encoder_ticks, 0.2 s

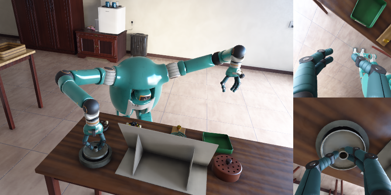R joints 122 84 -94 88 106 -84 -61, 556 -360 885, -1 1 -100, 0 100 1, 16, tips 0 -16 145, 12 14 145, -12 19 146. L joints 151 102 -96 90 -71 114 -69, 443 451 1080, 0 0 -100, 0 -100 0, 45, tips 0 32 145, 12 -30 147, -12 -30 147. Torso joints 362. Base. Camera 1423 -394 1633, -83 28 -47, 29 96 6
3440,3003,983,3051,3256,1096,1351,16,0,-16,145,12,14,145,-12,19,146,3772,3209,961,3070,1245,3343,1263,45,0,32,145,12,-30,147,-12,-30,147,362,0,0,2048

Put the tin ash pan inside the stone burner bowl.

3435,2999,982,3050,3255,1096,1352,1,0,-3,140,12,7,143,-12,4,141,3772,3209,961,3070,1245,3343,1263,46,0,32,145,12,-31,147,-12,-31,147,362,0,0,2048
